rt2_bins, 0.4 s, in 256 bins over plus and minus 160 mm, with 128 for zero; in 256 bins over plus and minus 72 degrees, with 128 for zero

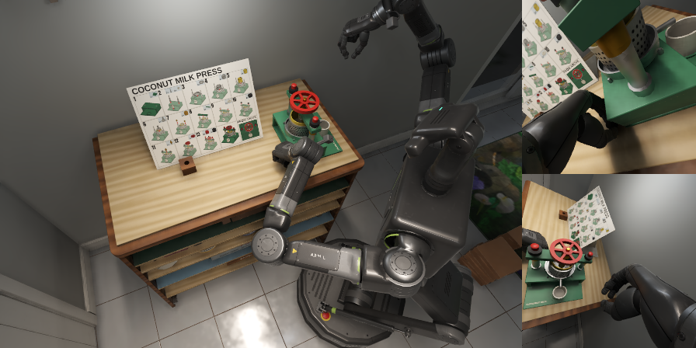R 374 -378 329, -3 -1 -100, 99 16 -3, 8, tips 15 35 124, 23 58 126, 6 58 125, -10 40 66, -22 39 59. L 451 -83 32, -1 1 -100, -85 53 1, 14, tips 15 -33 124, 24 -61 125, 6 -62 125, -10 -40 62, -21 -40 56. Base. Camera 255 575 977, 23 -50 -83, -90 -43 1

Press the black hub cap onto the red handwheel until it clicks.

0 128 128 128 128 128 128 234 128 128 128 128 128 128 128 128 128 128 128 128 128 128 128 128 128 171 128 128 126 255 128 127 128 128 128 128 128 128 128 128 128 126 128 128 126 128 128 128
